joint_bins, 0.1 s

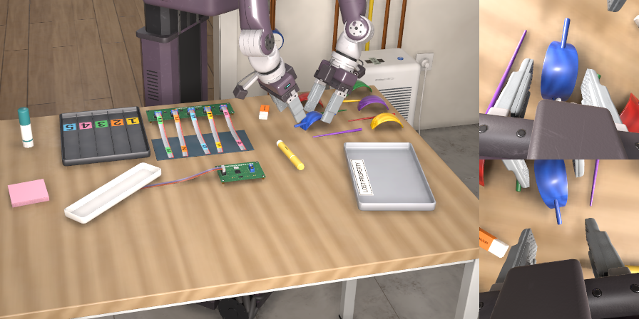R joints 36 23 71 73 59 33 -154, 366 -282 64, 22 42 -88, 88 -47 -1, 59. L joints -37 74 13 59 48 41 -121, 407 -205 34, -24 -43 -87, -88 47 0, 58. Torso joints 792. Camera 1037 -1776 879, -41 76 -50, 88 48 1

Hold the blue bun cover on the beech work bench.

128 128 128 128 128 128 128 160 127 130 127 126 128 128 129 159 128
